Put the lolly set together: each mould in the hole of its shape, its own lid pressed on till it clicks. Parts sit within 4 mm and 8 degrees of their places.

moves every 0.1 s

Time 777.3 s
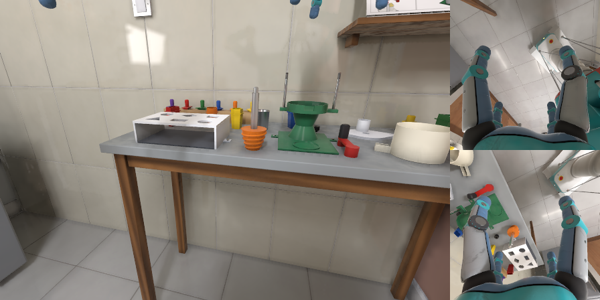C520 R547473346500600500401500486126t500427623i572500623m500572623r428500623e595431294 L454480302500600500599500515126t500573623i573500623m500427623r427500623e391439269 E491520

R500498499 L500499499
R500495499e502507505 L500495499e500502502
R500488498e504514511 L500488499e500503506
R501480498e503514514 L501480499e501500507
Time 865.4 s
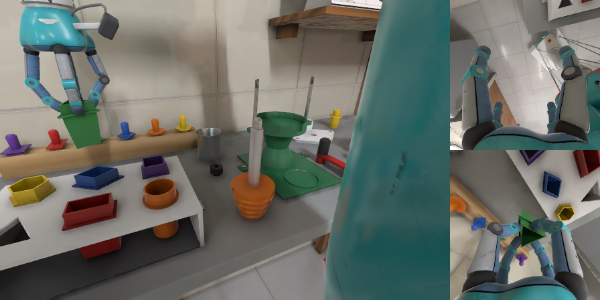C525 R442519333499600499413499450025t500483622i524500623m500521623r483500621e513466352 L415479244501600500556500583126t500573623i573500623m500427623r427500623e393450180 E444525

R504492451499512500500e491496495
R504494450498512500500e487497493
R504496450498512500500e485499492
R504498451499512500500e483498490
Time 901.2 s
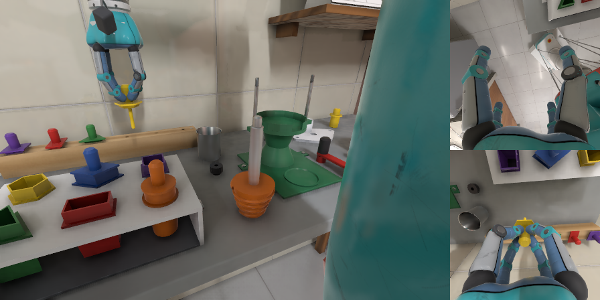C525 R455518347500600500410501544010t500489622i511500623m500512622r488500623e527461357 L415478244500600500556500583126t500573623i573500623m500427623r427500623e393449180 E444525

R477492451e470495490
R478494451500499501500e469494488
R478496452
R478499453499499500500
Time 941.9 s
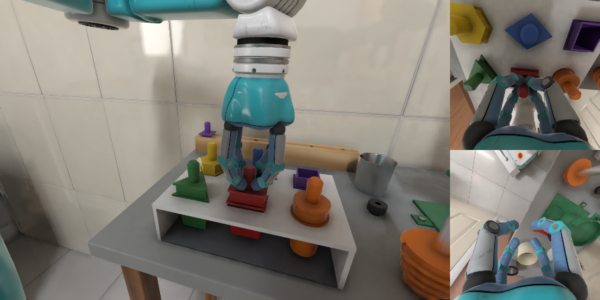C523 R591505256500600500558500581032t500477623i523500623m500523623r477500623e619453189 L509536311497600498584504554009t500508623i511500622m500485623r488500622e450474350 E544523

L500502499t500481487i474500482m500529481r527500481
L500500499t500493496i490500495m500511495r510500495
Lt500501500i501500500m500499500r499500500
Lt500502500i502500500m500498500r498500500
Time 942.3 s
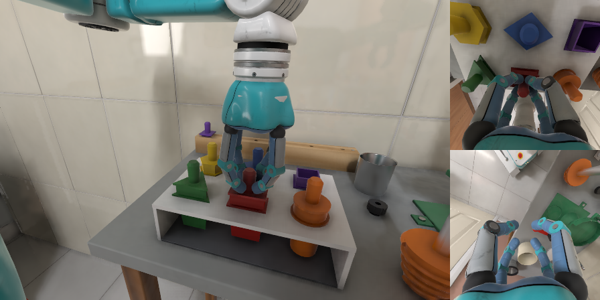C523 R591505256500600500558500581032t500477623i523500623m500523623r477500623e619453189 L510536311497600498584503554013t500510623i513500623m500483624r486500623e451475350 E544523

Lt500503499i502500499m500498499r498500499
Lt500504499i503500499m500497499r497500499
Lt500512500i510500500m500490499r489500500
Lm500492500r491500501
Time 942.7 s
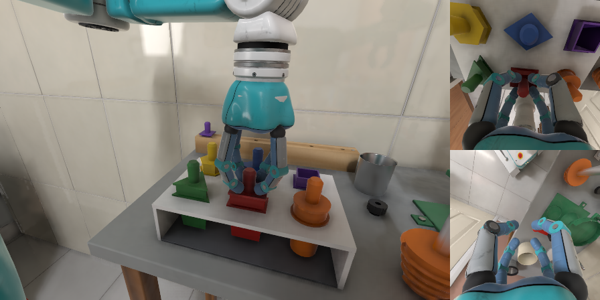C523 R591505256500600500558500581032t500477623i523500623m500523623r477500623e619453189 L510536311497600498584503554027t500519623i519500622m500478623r480500622e451475350 E544523

Li506500501m500496501r494500501
Lm500501500
L499497499
L499487499m500501500
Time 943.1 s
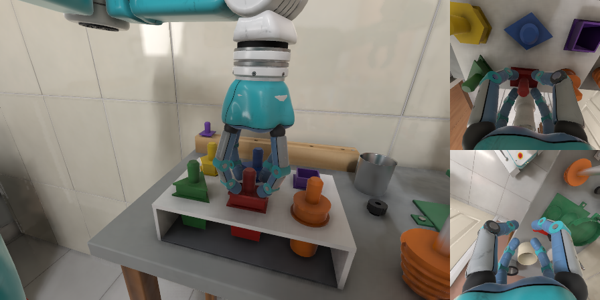C523 R591505256500600500558500581032t500477623i523500623m500523623r477500623e619453189 L509536311497600498584504554033t500523623i523500623m500476623r477500623e451475350 E544523

L499477501t500502500i502500500m500499500r498500500e498484500
L498473505500496500500
L497474511500491500500
L494482522501486500500
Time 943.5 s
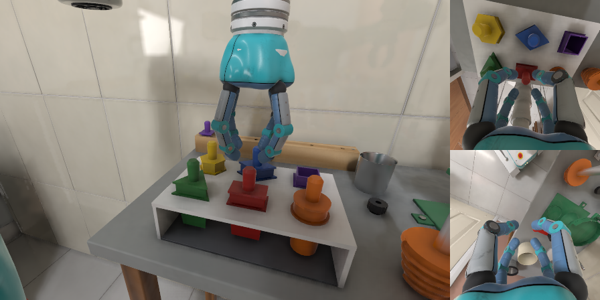C523 R591504256500600500558500581032t500477623i523500623m500523623r477500623e619453189 L509525315498600498579503562036t500525623i524500623m500476623r475500623e448467350 E544523

L492491532501483500500
L490496538501481500500
L490498540500480500500
L490500542501480500500
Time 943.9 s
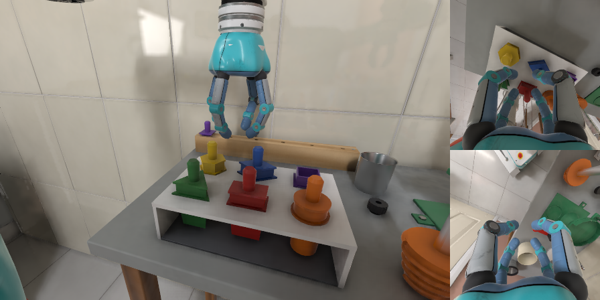C523 R591504256500600500558500581032t500477623i523500623m500523623r477500623e619453189 L505523331498600498558503581036t500525623i525500623m500475623r475500623e437465349 E544523

L490501543501481500500
L489502543501481500500
L489502543501481499500
L489502544501481499500
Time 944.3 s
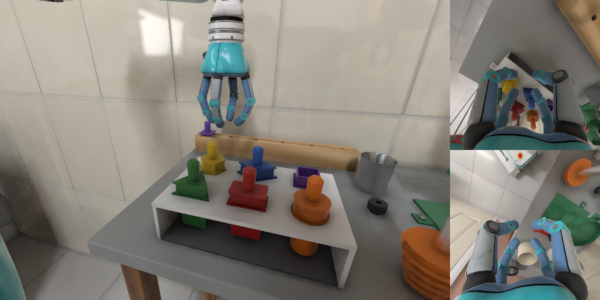C523 R591504256500600500558500581032t500477623i523500623m500523623r477500623e619453189 L501525351499600499532501595036t500525623i525500623m500475623r475500623e430465348 E544523

L489502545501481500500e492497498
L489503544501481500500
L490503544501481500500
L489505543500481500500
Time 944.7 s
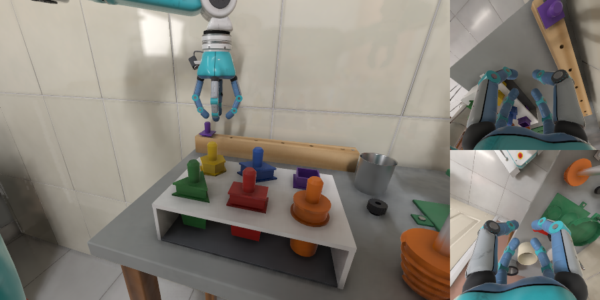C523 R591505256500600500558500581032t500477623i523500623m500523623r477500623e619453189 L497527368499600499508501600036t500525623i525500623m500475623r475500623e428465348 E544523

L490505542501481499500
L490504541501481499500
L490504539501481500500
L492505533501483500500
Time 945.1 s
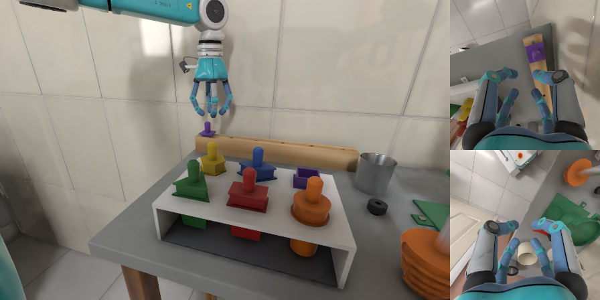C523 R591505256500600500558500581032t500477623i523500623m500523623r477500623e619453189 L492530388500600500476500597036t500525623i525500623m500475623r475500623e431468349 E544523

L494505526501486500500
L495504517500489500500
L497503510500493500500
hold
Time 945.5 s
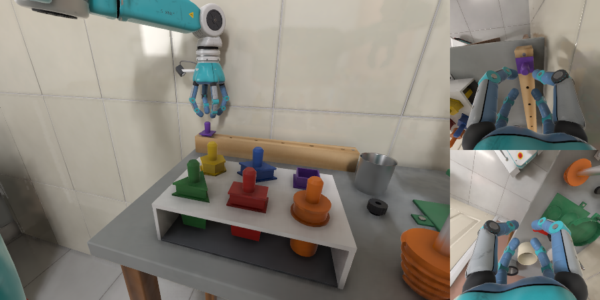C523 R591505256500600500558500581032t500477623i523500623m500523623r477500623e619453189 L490532395500600499463500593036t500525623i525500623m500475623r475500623e435470349 E544523

L499499500501499499500
hold
hold
hold
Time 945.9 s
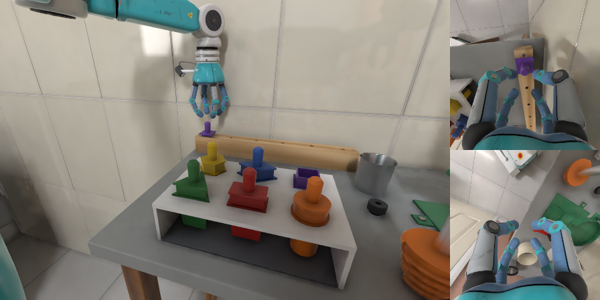C523 R591505256500600500558500581032t500477623i523500623m500523623r477500623e619453189 L490532395501600500462500593036t500525623i525500623m500475623r475500623e434470349 E544523

L496505501
L493513502500499501500
L494518502
L498519500
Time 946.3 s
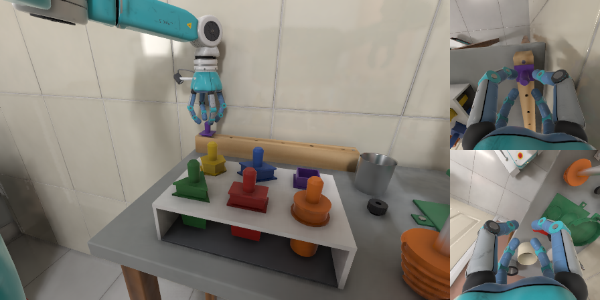C523 R591505256500600500558500581032t500477623i523500623m500523623r477500623e619453189 L488538395500600500461500592036t500525623i525500623m500475623r475500623e434472349 E544523

L499517499
L499512499
L499505500
hold
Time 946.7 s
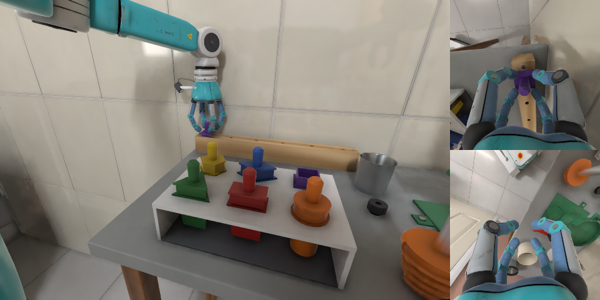C523 R591505256500600500558500581032t500477623i523500623m500523623r477500623e619453189 L488543395499600500461500592036t500525623i525500623m500475623r475500623e434475349 E544523

L500499499
Lt500496500i496500500m500504500r504500500
Li495500500m500505500r505500500
Lt500496500i495500500m500505500r505500500
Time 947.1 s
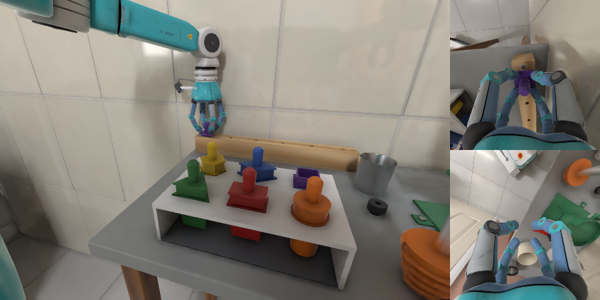C523 R591505256500600500558500581032t500477623i523500623m500523623r477500623e619453189 L488543395500600500461500592030t500522623i521500623m500479623r478500623e434475349 E544523

Lt500496500i495500500m500505500r505500500
Lt500496500i495500500m500505500r505500500
Lt500496500i495500500m500505500r505500500
Lt500496500i494500500m500505500r505500500
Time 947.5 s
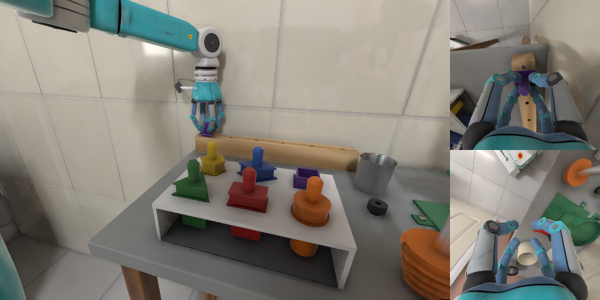C523 R591505256500600500558500581032t500477623i523500623m500523623r477500623e619453189 L488543395500600500461500592019t500517623i516500623m500484623r484500623e434475349 E544523

Lt500496500i494500500m500505500r505500500
Lt500496501i494500500m500505500r506500500
Lt500496500i499500499m500506499r502500499
Lt500496498i492500496m500508496r508500496
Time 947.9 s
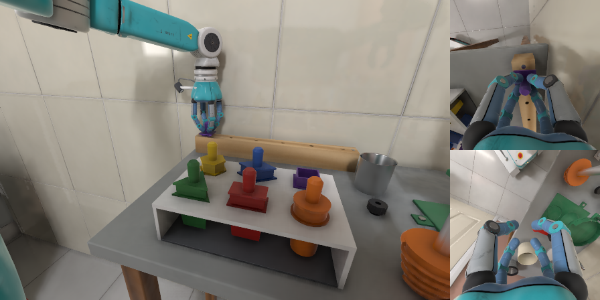C523 R591505256500600500558500581032t500477623i523500623m500523623r477500623e619453189 L488543395500600500461500592014t500514624i513500624m500487624r486500624e434475350 E544523

Lt500487491i477500485m500521486r522500486
Lt500478484i467500474m500532474r532500475
Lt500476482i465500470m500534471r535500471
L500496500t500477483i465500471m500533472r534500472
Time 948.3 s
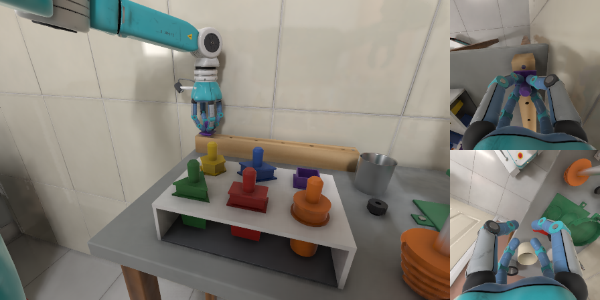C523 R591505256500600500558500581032t500477623i523500623m500523623r477500623e619453189 L488543395499600500461500592010t500512622i511500623m500489623r488500622e434475350 E544523

L500488500t500477484i466500472
L499478499
L499471499
L499470499
